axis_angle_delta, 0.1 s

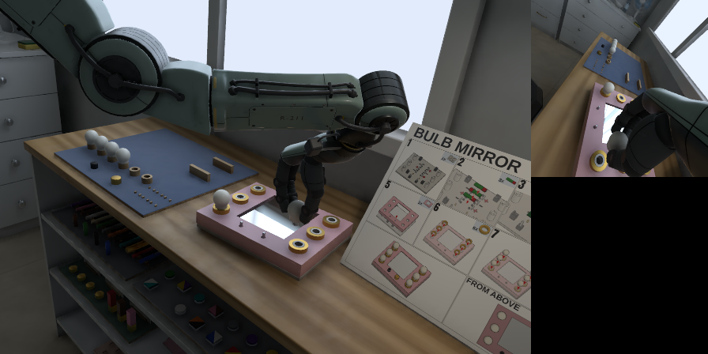R 549 -321 117, 0 0 -100, 29 96 0, 26, tips 19 34 149, 31 78 150, 8 79 149, -13 51 68. Base. Camera -21 -716 498, 69 58 -43, 67 -74 9

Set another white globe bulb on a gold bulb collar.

position: 0.1 -1.1 -1.5; rotation: 0.02 0.08 1.00 1.5; gripper: 1.1; thumb: 0.1 1.4 -0.3; index: -0.1 -0.7 -0.2; middle: 0.0 -0.6 -0.2; ring: 0.0 0.0 0.1
base: 0.0 0.0 0.0
